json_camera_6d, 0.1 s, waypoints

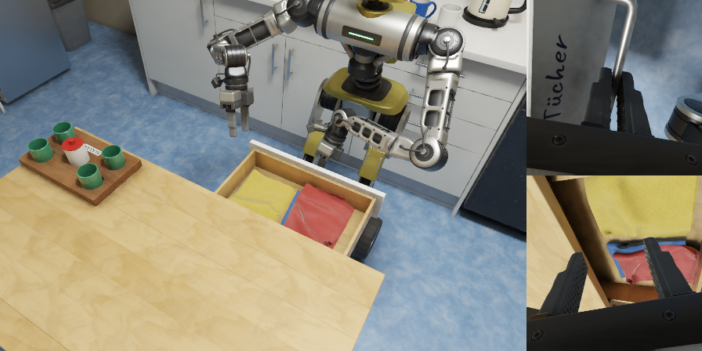R -70 -134 1192, 4 93 37, 48 -34 80, 55. L 184 -11 1375, -34 82 47, 47 -29 84, 8. Base. Camera 1691, 1 -69 -72
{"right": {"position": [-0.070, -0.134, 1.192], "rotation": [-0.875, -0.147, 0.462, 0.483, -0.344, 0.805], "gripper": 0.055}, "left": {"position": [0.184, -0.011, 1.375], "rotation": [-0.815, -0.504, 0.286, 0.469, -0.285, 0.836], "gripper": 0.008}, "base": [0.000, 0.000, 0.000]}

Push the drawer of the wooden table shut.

{"right": {"position": [-0.069, -0.134, 1.192], "rotation": [-0.872, -0.143, 0.468, 0.487, -0.346, 0.802], "gripper": 0.055}, "left": {"position": [0.182, -0.009, 1.372], "rotation": [-0.814, -0.504, 0.288, 0.472, -0.286, 0.834], "gripper": 0.000}, "base": [0.000, 0.000, 0.000]}
